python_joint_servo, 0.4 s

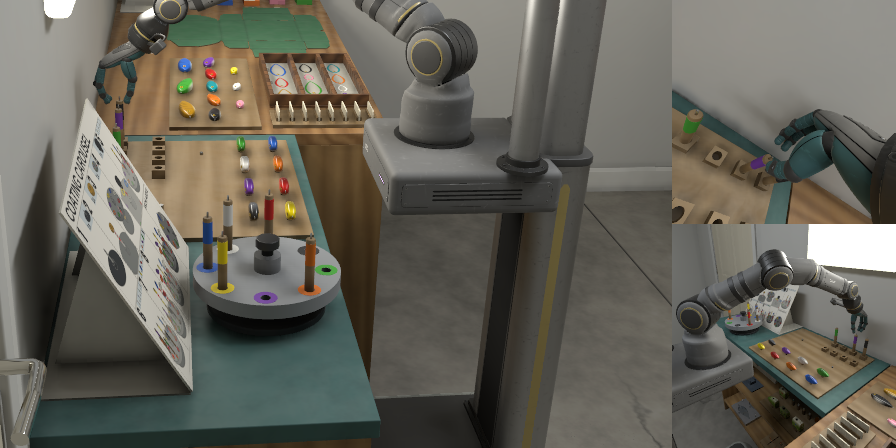R joints 44 56 40 67 -42 32 11, 645 -197 133, 1 0 -100, 98 -20 0, 24, tips 12 21 104, 20 57 105, 6 58 105. Torso joints 582. Base. Camera 529 1759 785, -15 -89 -43, -99 14 5
arm.servo_j([0.768, 0.980, 0.696, 1.163, -0.731, 0.554, 0.197])
arm.gripper.move(0.024)
arm.move_thumb(0.012, 0.021, 0.104)
arm.move_index(0.020, 0.057, 0.105)
arm.move_middle(0.006, 0.058, 0.105)
torso.move(0.582)
base.move(0.000, 0.000, 0.000)

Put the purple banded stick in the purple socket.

arm.servo_j([0.746, 1.073, 0.648, 1.170, -0.805, 0.452, 0.253])
arm.move_index(0.020, 0.058, 0.105)
